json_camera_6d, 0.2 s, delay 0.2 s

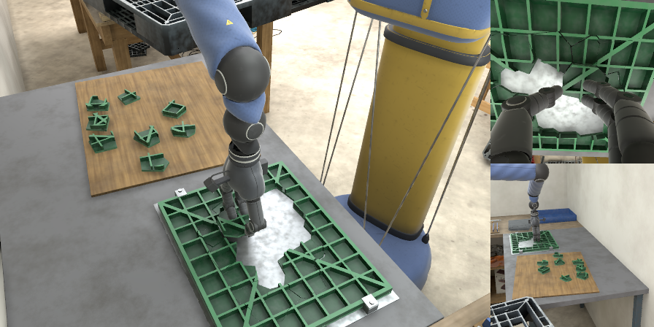R -3 122 937, -1 75 66, -45 -59 67, 34, tips 0 -28 176, 15 28 178, -15 28 178. Base. Camera 754, 0 -76 -65
{"arm": {"position": [-0.003, 0.122, 0.937], "rotation": [-0.893, 0.293, -0.341, -0.450, -0.592, 0.669], "gripper": 0.034, "thumb": [0.000, -0.028, 0.176], "index": [0.015, 0.028, 0.178], "middle": [-0.015, 0.028, 0.178]}, "base": [0.000, 0.000, 0.000]}

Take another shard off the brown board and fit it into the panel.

{"arm": {"position": [-0.003, 0.125, 0.940], "rotation": [-0.893, 0.293, -0.341, -0.450, -0.591, 0.669], "gripper": 0.019, "thumb": [0.000, -0.019, 0.173], "index": [0.015, 0.021, 0.176], "middle": [-0.015, 0.020, 0.176]}, "base": [0.000, 0.000, 0.000]}
